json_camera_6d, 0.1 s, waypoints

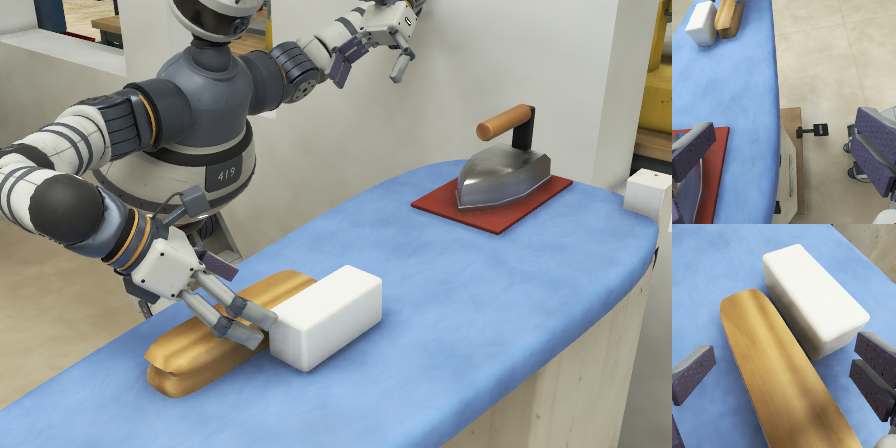R -99 88 879, 72 45 54, 37 41 -83, 120. L 45 -240 1297, -37 88 -29, -75 -10 65, 120. Camera 514, -1 -90 -44
{"right": {"position": [-0.099, 0.088, 0.879], "rotation": [0.594, -0.794, -0.133, 0.365, 0.413, -0.834], "gripper": 0.120}, "left": {"position": [0.045, -0.240, 1.297], "rotation": [-0.546, -0.458, -0.701, -0.751, -0.104, 0.652], "gripper": 0.120}}

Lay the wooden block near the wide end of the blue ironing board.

{"right": {"position": [-0.109, 0.102, 0.897], "rotation": [0.601, -0.787, -0.141, 0.351, 0.417, -0.838], "gripper": 0.106}, "left": {"position": [0.046, -0.241, 1.297], "rotation": [-0.547, -0.460, -0.700, -0.750, -0.102, 0.654], "gripper": 0.120}}
